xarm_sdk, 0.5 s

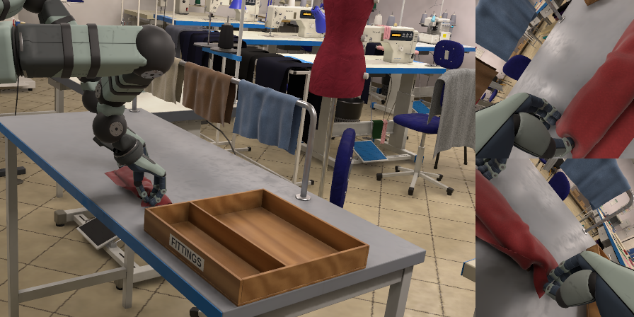R 474 -117 837, 0 -1 -100, 99 -15 0, 0, tips 13 37 102, 17 47 105, 3 46 104, -11 43 102. L 543 98 833, -4 1 -100, -98 19 4, 32, tips 13 -17 105, 17 -62 105, 3 -61 105, -10 -62 102. Base. Camera -175 -1245 1354, 59 75 -30, 80 -60 9
right.set_servo_cartesian([474.3, -116.5, 836.6, -179.9, 0.3, 81.2])
right.set_gripper_position(0)
right.move_thumb(13.3, 37.5, 102.2)
right.move_index(17.4, 47.3, 104.7)
right.move_middle(3.4, 45.7, 104.1)
right.move_ring(-10.7, 43.3, 102.3)
left.set_servo_cartesian([542.9, 98.0, 833.0, 177.5, -0.2, -100.7])
left.set_gripper_position(334)
left.move_thumb(12.6, -17.1, 104.6)
left.move_index(17.3, -61.7, 105.1)
left.move_middle(3.4, -61.1, 105.1)
left.move_ring(-10.3, -62.0, 101.8)
base.move(0.0, 0.0, 0.0)

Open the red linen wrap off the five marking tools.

right.move_thumb(14.2, 42.3, 100.3)
right.move_index(17.3, 42.4, 102.9)
right.move_middle(3.4, 44.9, 104.1)
right.move_ring(-10.7, 43.7, 102.2)
left.set_servo_cartesian([543.0, 98.1, 832.7, 177.5, -0.1, -100.7])
left.set_gripper_position(340)
left.move_thumb(12.7, -17.0, 104.6)
left.move_index(18.0, -62.1, 106.1)
left.move_middle(3.4, -61.3, 105.2)
left.move_ring(-10.4, -61.9, 101.8)
base.move(0.1, 0.2, 0.0)
